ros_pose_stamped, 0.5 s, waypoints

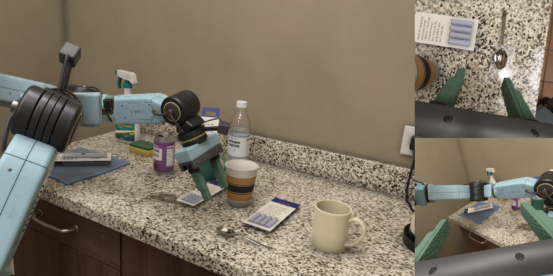R 349 -89 331, 6 99 -10, 100 -5 3, 110. L 646 59 92, 39 -20 -90, -73 -67 -17, 57. Camera 423 -853 492, 20 94 -28, 98 -20 5
right_pose: {position: {x: 0.3488, y: -0.0888, z: 0.3307}, orientation: {x: -0.531, y: -0.517, z: -0.494, w: 0.454}}
right_gripper: {position: 0.1100}
left_pose: {position: {x: 0.6460, y: 0.0594, z: 0.0924}, orientation: {x: 0.884, y: -0.408, z: 0.227, w: 0.010}}
left_gripper: {position: 0.0570}

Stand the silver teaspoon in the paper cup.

left_pose: {position: {x: 0.6434, y: 0.0322, z: 0.0700}, orientation: {x: 0.902, y: -0.351, z: 0.237, w: 0.085}}
left_gripper: {position: 0.0540}
